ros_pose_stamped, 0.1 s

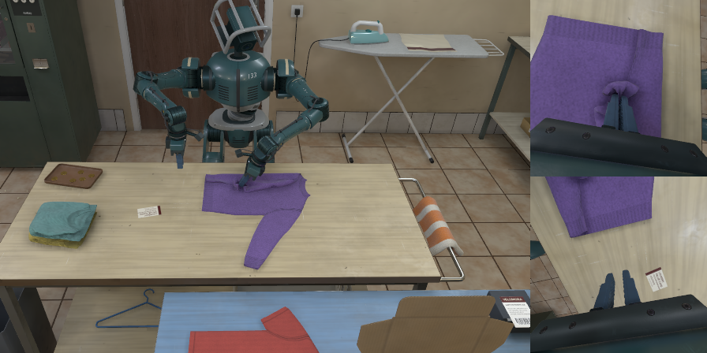R 574 -214 1006, 0 0 -100, 100 1 0, 15. L 537 20 890, -6 -46 -89, -99 11 1, 4. Base. Camera 2067 26 2050, -80 5 -59, 3 100 3
right_pose: {position: {x: 0.5737, y: -0.2138, z: 1.0062}, orientation: {x: -0.703, y: -0.711, z: 0.000, w: 0.001}}
right_gripper: {position: 0.0155}
left_pose: {position: {x: 0.5366, y: 0.0199, z: 0.8895}, orientation: {x: 0.647, y: -0.724, z: 0.156, w: 0.181}}
left_gripper: {position: 0.0037}
base: {forward: 0.0000, left: 0.0000, turn_left: 0.000}

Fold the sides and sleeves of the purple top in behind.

right_pose: {position: {x: 0.5736, y: -0.2138, z: 1.0065}, orientation: {x: -0.703, y: -0.711, z: 0.000, w: 0.001}}
left_pose: {position: {x: 0.5363, y: 0.0079, z: 0.8895}, orientation: {x: 0.646, y: -0.724, z: 0.158, w: 0.183}}
left_gripper: {position: 0.0023}
